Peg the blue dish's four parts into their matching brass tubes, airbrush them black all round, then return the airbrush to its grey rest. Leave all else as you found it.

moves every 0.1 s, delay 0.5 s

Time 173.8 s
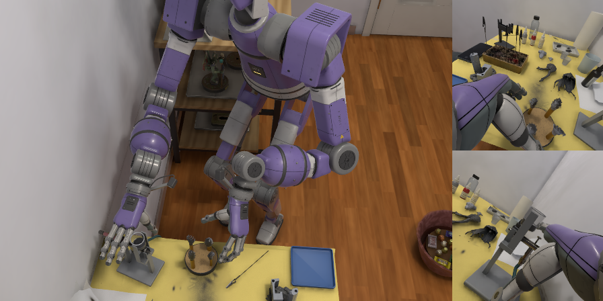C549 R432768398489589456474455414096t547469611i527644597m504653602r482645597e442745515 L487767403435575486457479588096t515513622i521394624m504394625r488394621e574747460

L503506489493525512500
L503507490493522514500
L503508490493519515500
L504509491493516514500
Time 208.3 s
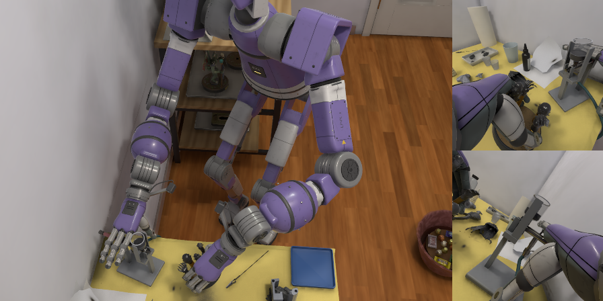C549 R431774398490587453475452416096t547469611i527648590m504653602r482645597e444746516 L477770385465588532555492583062t515491624i521415625m505414625r487403621e568730433

hold
hold
hold
L499502497499499500500
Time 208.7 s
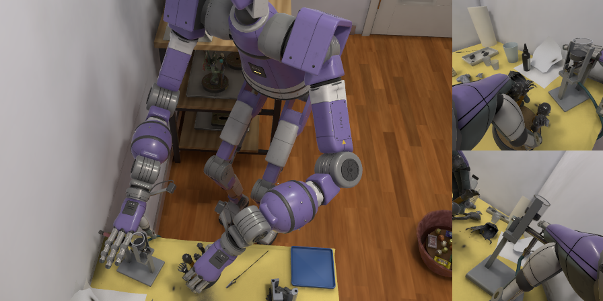C549 R431774398489587452475451416096t547469611i527648590m504653602r482645597e444746516 L477770385465588532555492583062t515491624i521415625m505414625r487403621e568730433

L498504495499498500500
L497505494499498500500
L496505493499498501500
L496505494499498501500
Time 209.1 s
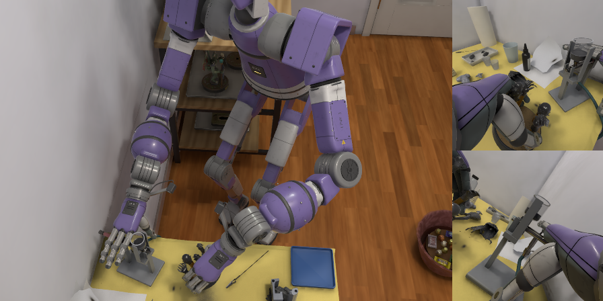C549 R431774398490587452475451416096t547469611i527648590m504653602r482645597e444746516 L477770385465588532555492583062t515491624i521415625m505414625r487403621e568730433

L497506494499497500500
L497504493499497500500
L497504493499498500500
L497503493498498500500
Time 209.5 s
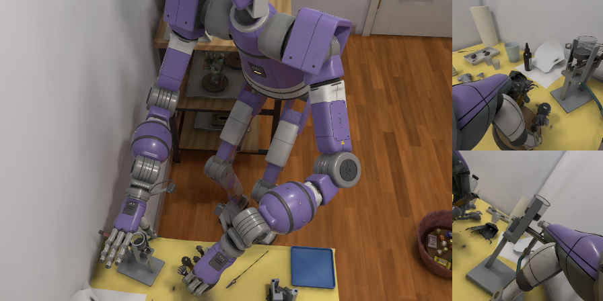C549 R431774398490587453475451416096t547469611i527648590m504653602r482645597e444746516 L476771384464588530553493585062t515491624i521415625m505414625r487403621e567731434

L497502493498498500500
L497501493499498500500
L497499493499497500500
L497498493499497500500
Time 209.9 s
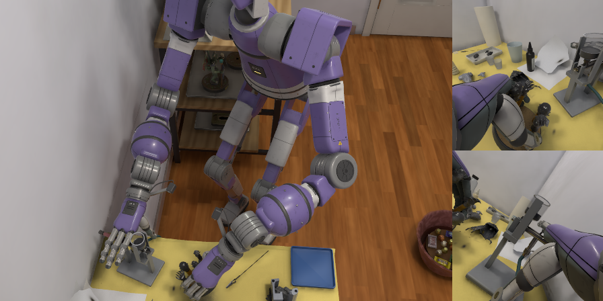C549 R431774398490587452475451416096t547469611i527648590m504653602r482645597e444746516 L475774381462588528550494586062t515491624i521415625m505414625r487403621e565732434

L497497492499498500500
L496497491499498500500
L496496491498498500500
hold
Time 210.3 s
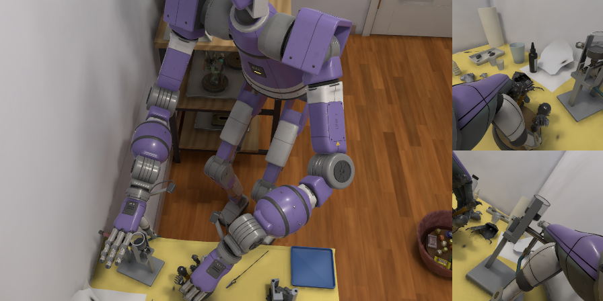C549 R431774398490587452475451416096t547469611i527648590m504653602r482645597e444746516 L474775379460588525548496588062t515491624i521415625m505414625r487403621e563732434

L499498497
hold
hold
L498497496500499499500
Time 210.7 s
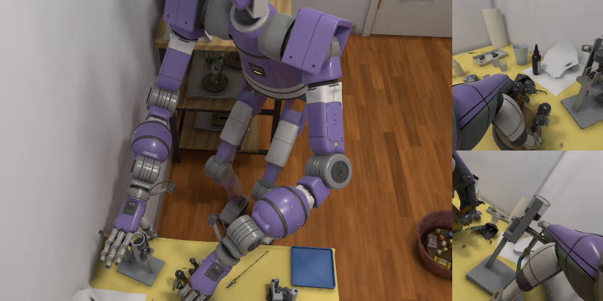C549 R431774398490587453475451416096t547469611i527648590m504653602r482645597e444746516 L472774376459588523545498589062t515491624i521415625m505414625r487403621e562732434

L497494493499498500500
L496492491499498500500t503463493i500521499m498511497r501509501
L497492491499498499500
L497492492499498499500
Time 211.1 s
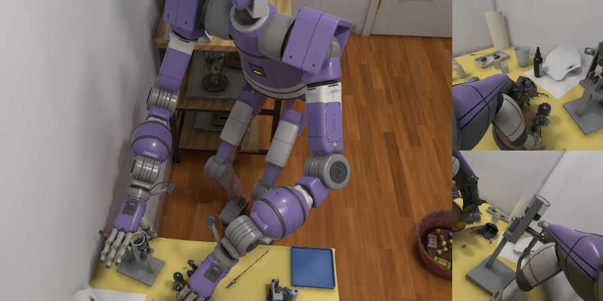C549 R431774398490587452475451416096t547469611i527648590m504653602r482645597e444746516 L472774375458588521544499590062t515491624i521415625m505414625r487403621e561732434

L497493493498498500500
L498494495498498500500
L498494495499497500500
L498495496499498500500
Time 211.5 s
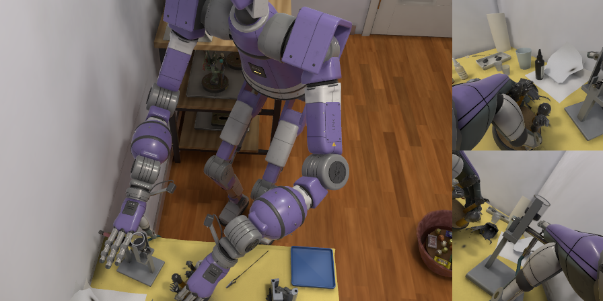C549 R431774398490587453475451416096t547469611i527648590m504653602r482645597e444746516 L471772373458588520542500591062t515491624i521415625m504414625r487403621e560732433

L498495497499498500500
L499496498499498500500
L500497499499498500500
L500498499499498500500
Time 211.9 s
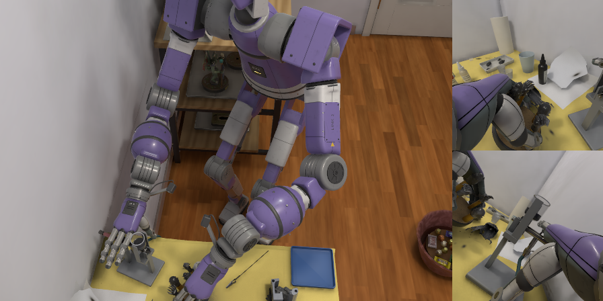C549 R431774398490587452475451416096t547469611i527648590m504653602r482645597e444746516 L470769370457589517539502592062t516491624i521415625m504414625r487403621e558731432

L500498498499498500500
L499500499499498500500
L499500499499498500500
L500501500499498500500
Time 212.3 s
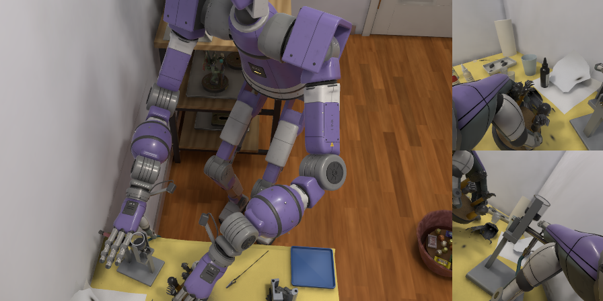C549 R431774398490587452475451416096t547469611i527648590m504653602r482645597e444746516 L469767369456589514536503593062t516491624i521415625m504414625r487403621e558731432

L500501499499497500500
L500502500499498499500
L500502501499498499500
L501503502499498500500
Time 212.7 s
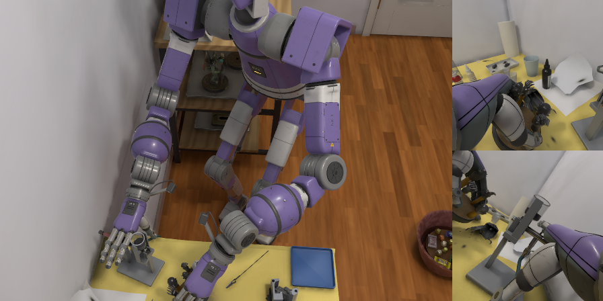C549 R431774398490587453475451416096t547469611i527648590m504653602r482645597e444746516 L469767369455589512533505594062t516491624i521415625m504414625r487403621e558732433

L502503503499498500500t501463493
L502502504499498500500
L503503506499498500500
L503504507499498500500e508504506
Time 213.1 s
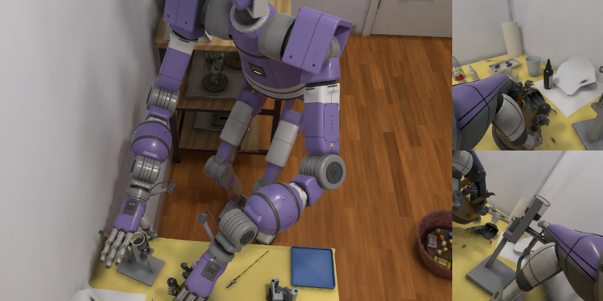C549 R431774398490587452475451416096t547469611i527648590m504653602r482645597e444746516 L469768369454588509530506595062t516491624i521415625m504414625r487403621e558733434

L504503508499498500500e509504506
L504503509499498500500e509505508
L505502511499498500500e508506509
L505501511499498500500e508506509
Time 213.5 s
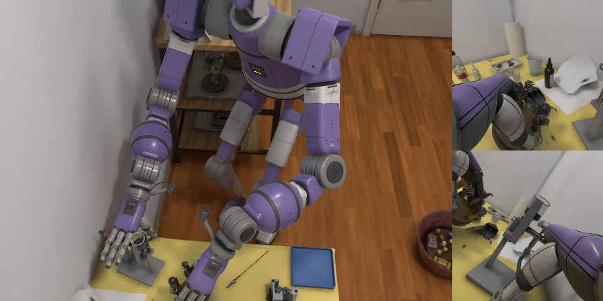C549 R431774398490587452475451416096t547469611i527648590m504653602r482645597e444746516 L470769371454588507528507596062t516491624i521415625m504414625r487403621e559735436

L505501511499498500500e508506509
L505501510499498500500e507505509
L504500510499498500500e507504508
L504499508
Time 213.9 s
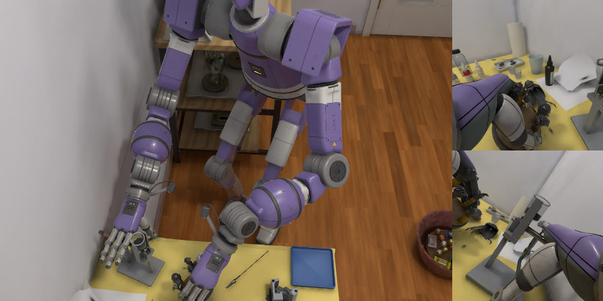C549 R431774398490587452475451416096t547469611i527648590m504653602r482645597e444746516 L472771375453588504525509596062t515491624i521415625m504414625r487403621e562737439

L503499507499498500500
L503499505
L501499505499498500500
L501500503499498499500
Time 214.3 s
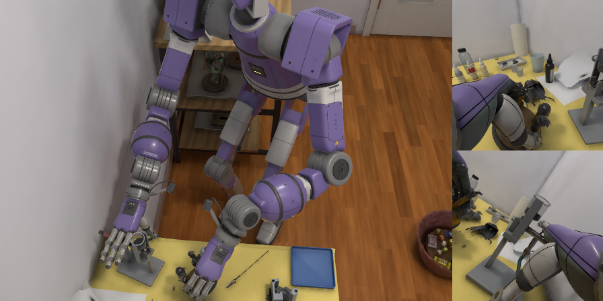C549 R431774398490587453475452416096t547469611i527648590m504653602r482645597e444746516 L474771379452588501522511597062t515491624i521415625m504414625r487403621e566740443

L500500502499498499500
L500500499499498500500
hold
L499501498499498500500
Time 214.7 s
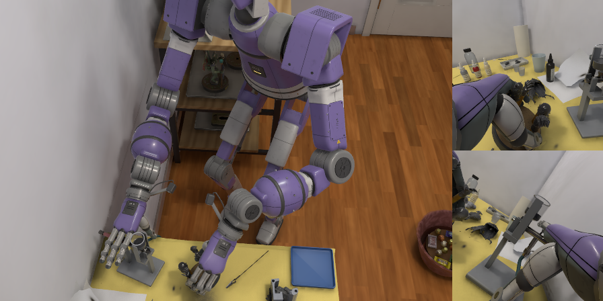C549 R431774398490587453475451416096t547469611i527648590m504653602r482645597e444746516 L475771383451587498519512597062t515491624i521415625m503414625r487403621e568741446

L499500497499498500500
L498501496500498501500
L497502494500498501500
L496503494499498500500
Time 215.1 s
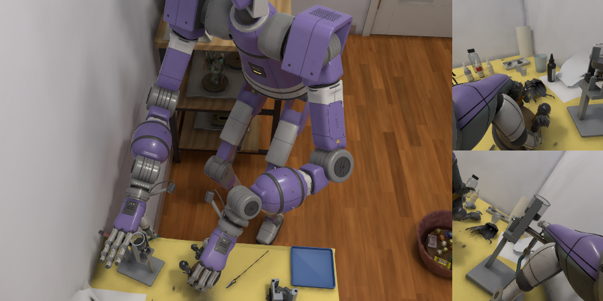C549 R431774398490587453475452416096t547469611i527648590m504653602r482645597e444746516 L476771384451587496516514598062t515491624i521415625m503414625r487403621e568742448

L497502493499498500500
L498501495
hold
hold
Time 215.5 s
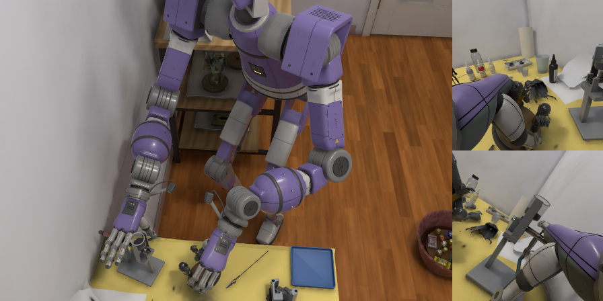C549 R431774398490587453475451416096t547469611i527648590m504653602r482645597e444746516 L475772383450587494513515598062t515491624i521415625m503414625r487403621e567743449

hold
R499520503 L498501496500499500500
L496503492500498501500
L495503490500498502500
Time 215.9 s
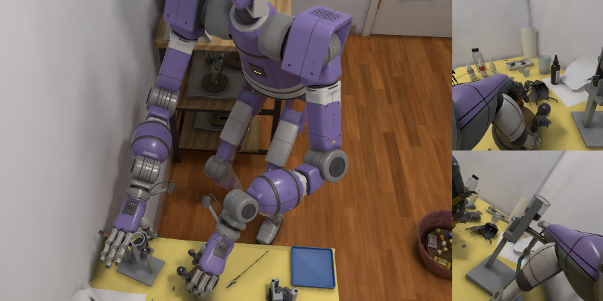C549 R431774398490587453475451416096t547469611i527648590m504653602r482645597e444746516 L474773381450586492511516598062t515491624i521415625m503414625r487403621e565744450

L495503489
L496502490500498501500
L496502491500498502500
L497502493500498502500
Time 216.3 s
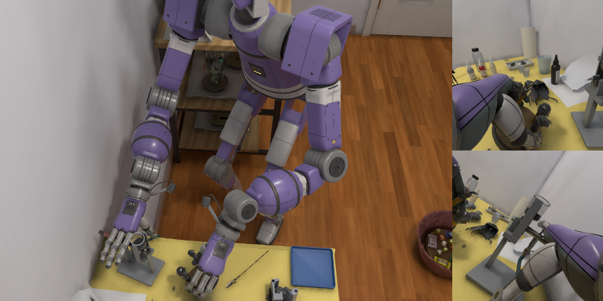C549 R431774398490587453475452416096t547469611i527648590m504653602r482645597e444746516 L474773380449586491510516598062t515491624i521415625m503414625r487403621e564744450

L497501494499498501500
L497500496499498501500
L498499497500498502500t500463493m500511498
L499500498500498502500
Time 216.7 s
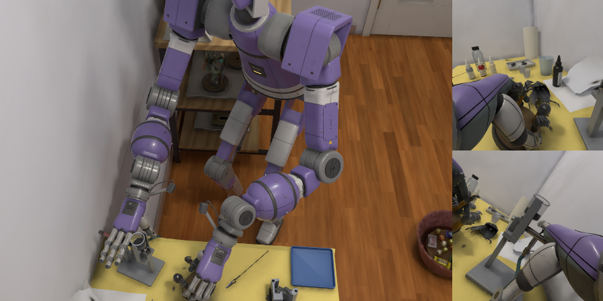C549 R431774398490587452475451416096t547469611i527648590m504653602r482645597e444746516 L472775376447584490507516598062t515491624i521415625m503414625r487403621e561744449

L499500498500498502500
L499500499500498501500
L499499499500498501500
L499500500500498501500t503463493
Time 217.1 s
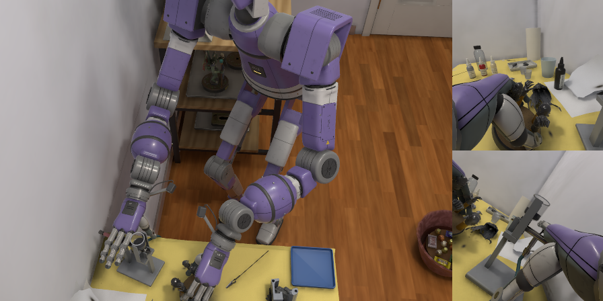C549 R431774398490587452475451416096t547469611i527648590m504653602r482645597e444746516 L471775374445583488504517598062t515491624i521415625m503414625r487403621e559744449

L499500500500498502500
hold
L500498498500498501500
L499497498501498501500t504463493
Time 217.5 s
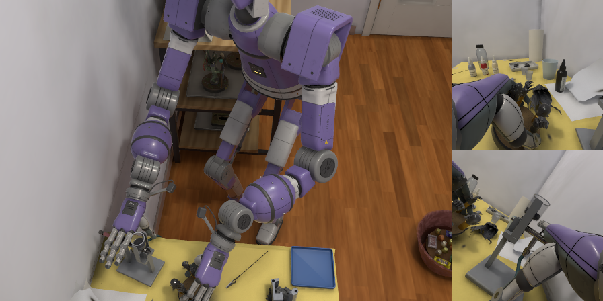C549 R431774398490587452475451416096t547469611i527648590m504653602r482645597e444746516 L470775374443581487501517599062t513491624i521415625m504414625r487403621e558745451

L498498498501498502500
L498497498500498502500
L499497498500498501500
L499495497500498501500
